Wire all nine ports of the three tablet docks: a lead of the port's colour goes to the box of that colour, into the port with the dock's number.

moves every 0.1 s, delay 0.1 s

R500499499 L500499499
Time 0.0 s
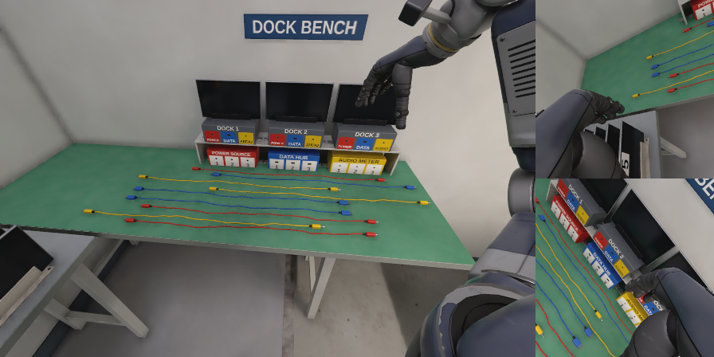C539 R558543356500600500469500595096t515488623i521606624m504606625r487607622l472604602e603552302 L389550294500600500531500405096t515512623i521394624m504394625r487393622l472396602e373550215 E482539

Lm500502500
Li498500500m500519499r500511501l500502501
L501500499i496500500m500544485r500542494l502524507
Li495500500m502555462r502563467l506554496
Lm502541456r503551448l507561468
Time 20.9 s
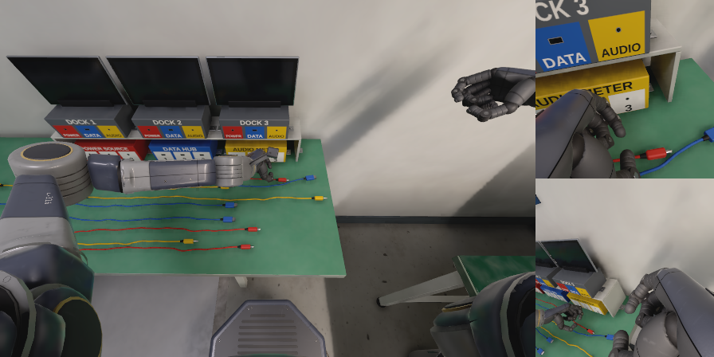C554 R596566340419556484481500598011t517529607i518566608m506543574r490540566l478539560e625570254 L503640356550587505509500400007t518469606i518437608m506457574r490460566l479461560e409573304 E500554

hold
hold
L499500499
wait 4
L498500499500501500500
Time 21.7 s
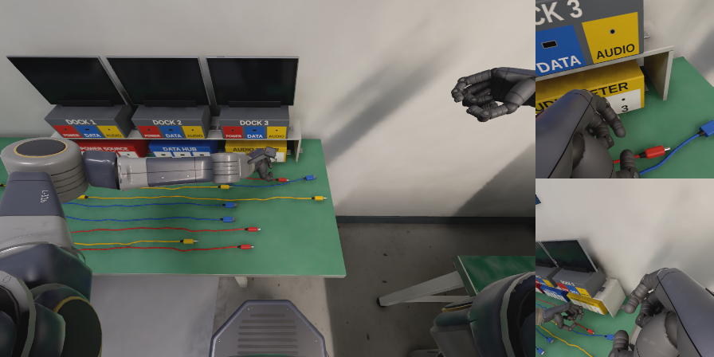C554 R596566340419556484481500598011t517529607i518566608m506543574r490540566l478539560e625570254 L504639356550587502505500400007t518469606i518437608m506457574r490460566l479461560e408571304 E500554

hold
L499499500
hold
hold
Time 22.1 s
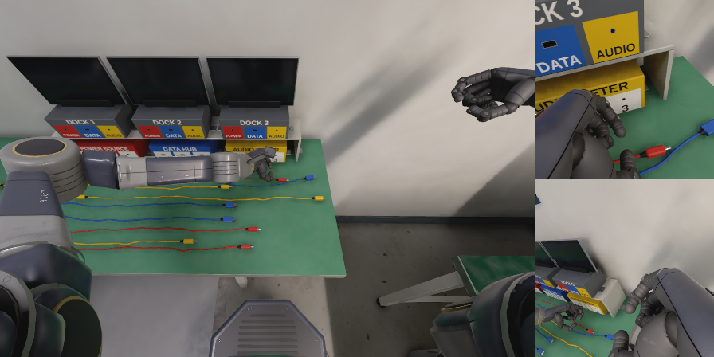C554 R596566340419556484481500598011t517529607i518566608m506543574r490540566l478539560e625570254 L503640356550587502504500400007t518469606i518437608m506457574r490460566l479461560e408571304 E500554

L506506499500502500500t500502500i499498500e507500504
L512514499500505500500e514504507
L516519499500506500500e515510506
L516520500500506499500e515513505
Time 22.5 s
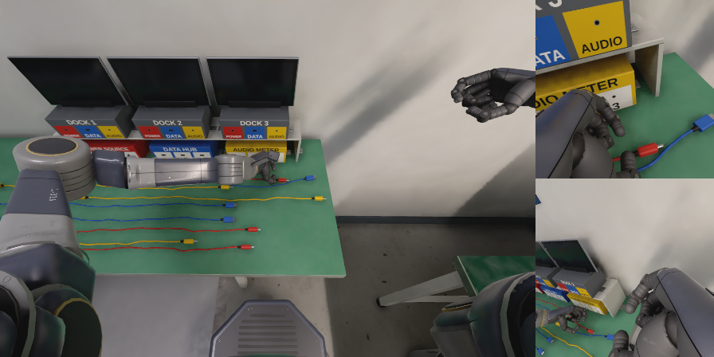C554 R596567340419556484481500598011t517529607i518566608m506543574r490540566l478539560e625570254 L507644356550587499499500400009t518471606i518436608m506457574r490460566l479461560e411571305 E500554

L512517499e514512504
L506512498
L502506498
hold
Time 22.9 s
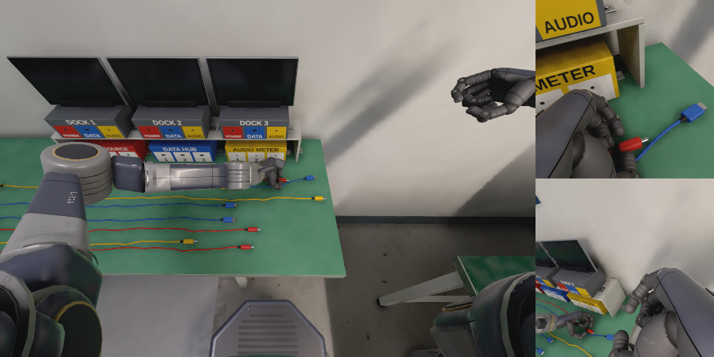C554 R596567340419556484481500598011t517529607i518566608m506543574r490540566l478539560e625570254 L512651356550586497495500400010t518471606i517435608m506457574r490460566l479461560e416576306 E500554

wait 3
Lt500495500i501505500
hold
Li501505500
Lt500498500i500505500
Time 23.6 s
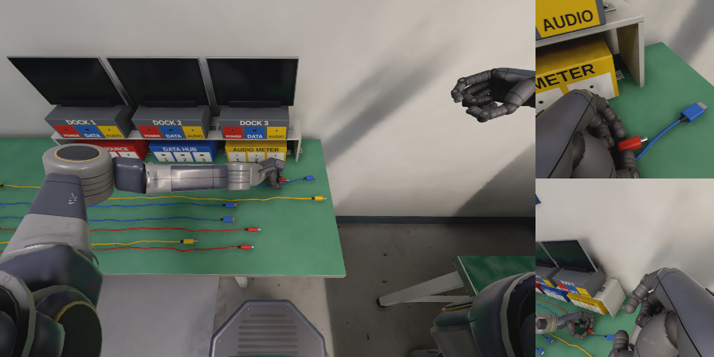C554 R596567340419556484481500598011t517529607i518566608m506543574r490540566l478539560e625570254 L512651356550586497495500400005t518468606i518439608m506457574r490460566l479461560e416577306 E500554

Li500505500
Lt500498500i500501500
Lt500501499i500501499m500500499r500500499l500500499
Li500502498m500500497r500500497l500500498
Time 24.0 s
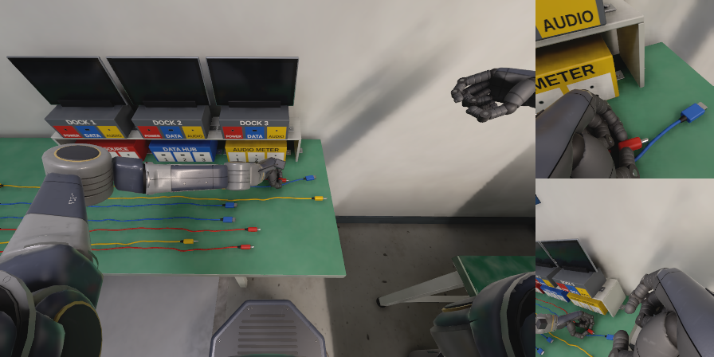C554 R596567340419556484481500598011t517529607i518566608m506543574r490540566l478539560e625570254 L512651356550586497495500400001t518466607i518442609m506457574r490460566l479461560e416577306 E500554

L500499501t500499499i500504499l500500497
L500499504m500500497r500500497
L500499506i500502499m500500497r500500497l500499498
L500499506t500497499
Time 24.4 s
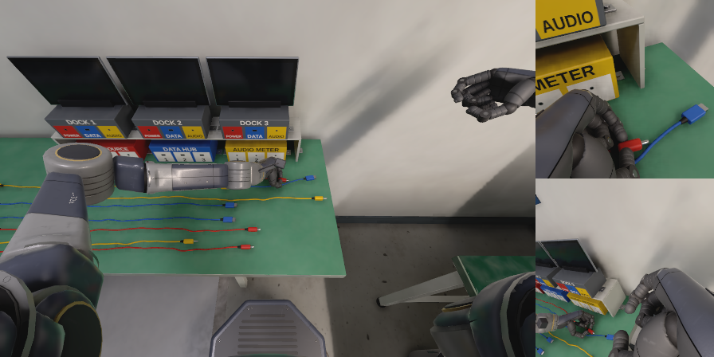C554 R596567340419556484481500598011t517529607i518566608m506543574r490540566l478539560e625570254 L512651357550586497495500400001t517467606i518443608m506457571r490460563l479461557e417577307 E500554

L499499505r499499498l500499499
Ll500500499
hold
hold
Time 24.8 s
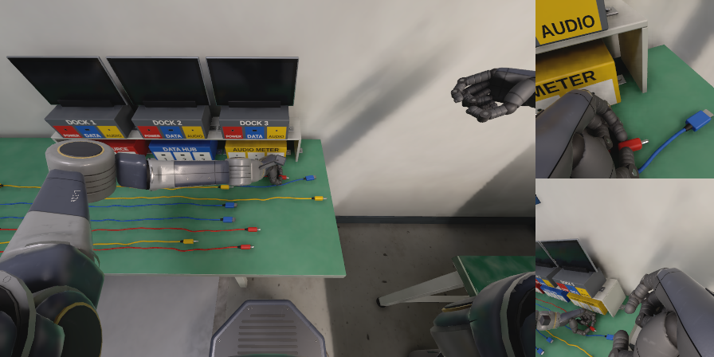C554 R596567340419556484481500598011t517529607i518566608m506543574r490540566l478539560e625570254 L512651359550586497495500400001t517466606i518443608m506457569r490459561l478460555e418576307 E500554

Lt500499500i500502500
Lt500501500i500501500
Lt500502500i500498500
Lt500503500i500497499
Lt500502500
Lt500499500i499497500m500500501r500500502l500500501
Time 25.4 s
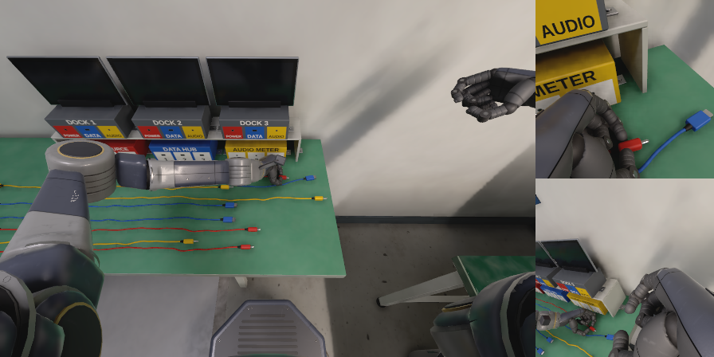C554 R596567340419556484481500598011t517529607i518566608m506543574r490540566l478539560e625570254 L512651359550586497495500400004t517468606i518441608m506457569r490459561l478460555e418576307 E500554

L499500499t500499500m500500503l501501502
L499501499t500499500i500499500m500501503l501501503
L499502499m500500502r500500502
L499502500m500500502r500500502l500500502
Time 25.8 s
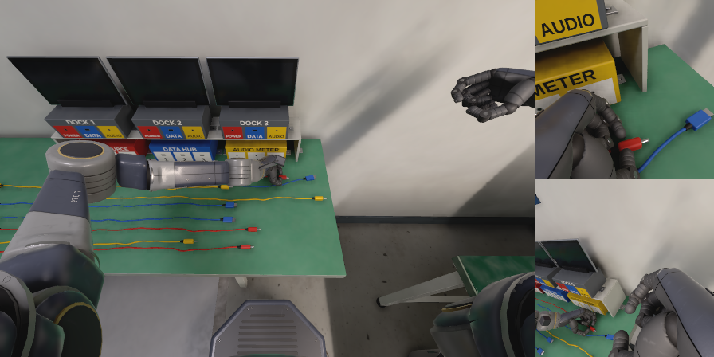C554 R596567340419556484481500598011t517529607i518566608m506543574r490540566l478539560e625570254 L512651359550586497495500400005t517468606i518438608m506457572r490459563l479461557e418576307 E500554

Lr500500502l500500502
L499500499m500499502r500500502
hold
hold
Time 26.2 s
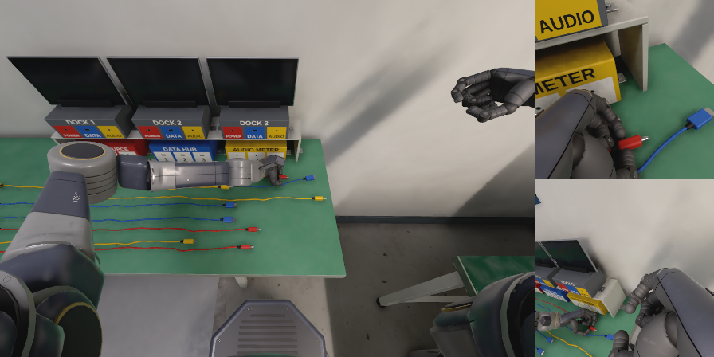C554 R596567340419556484481500598011t517529607i518566608m506543574r490540566l478539560e625570254 L512652359550586497495500400005t517468606i518438608m506457574r490459566l479461560e418577307 E500554

Lt500496500i500504500
Lt500495500i500505500
Li500505500
Lt500500499i500502499
Lt501496496i501506496m500500498r500500498l500500498
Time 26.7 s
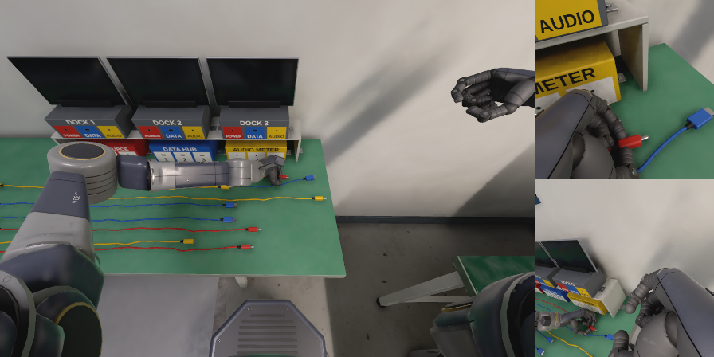C554 R596567340419556484481500598011t517529607i518566608m506543574r490540566l478539560e625570254 L512652359550586497495500400001t517465607i518441608m506456574r490459566l479461560e418577307 E500554

Lt501491494i502510494m500500497r500500497l501500497
Lt501489494i502510494m500500497
Lt501488494i502511494m500500497r500500497l501499497
Lm500500497r500500497
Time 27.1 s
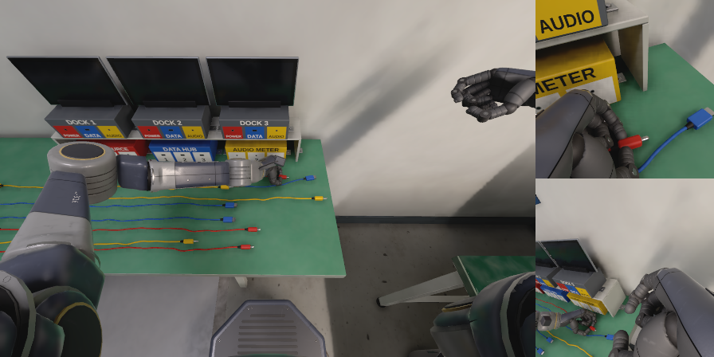C554 R596567340419556484481500598011t517529607i518566608m506543574r490540566l478539560e625570254 L512652359550586497495500400001t518465606i518442607m506456571r490459563l479461557e418577307 E500554

Lm500500497l500500498
Lm500500497r500499497l500500498
L499498499
L499489499m500500497r500499497l500499498
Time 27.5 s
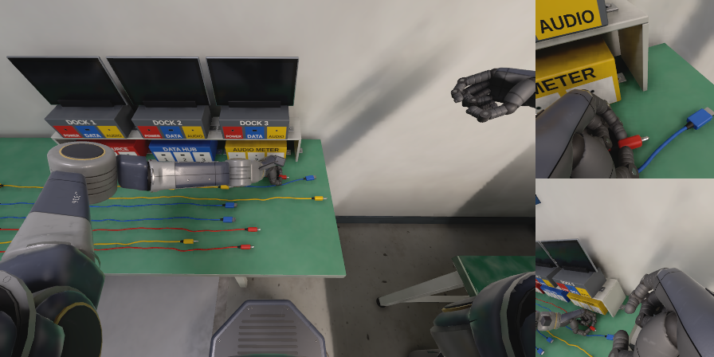C554 R596567340419556484481500598011t517529607i518566608m506543574r490540566l478539560e625570254 L512652359550586497495500400001t518465606i518442608m507456568r490459560l479460554e418577307 E500554

L495478498
L482475493500497500500m500500497r500499498l500499498e482481496
L467477489500493500500e471485488
L456482486500491500500e465492480
